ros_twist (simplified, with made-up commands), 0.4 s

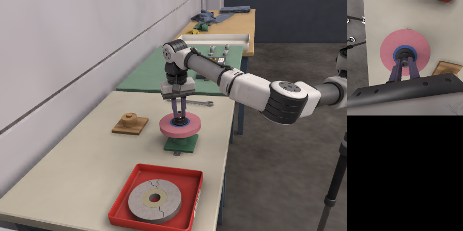R 803 13 991, 0 -1 -100, 95 30 0, 18. Base. Camera 699 854 1467, 13 -86 -50, -99 -11 -7

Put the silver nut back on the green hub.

twist: {linear: {x: 0.000, y: -0.002, z: -0.001}, angular: {x: 0.01, y: -0.03, z: -2.19}}
gripper: {position: 0.000}
cmd_vel: {linear: {x: 0.000, y: 0.000}, angular: {z: 0.000}}
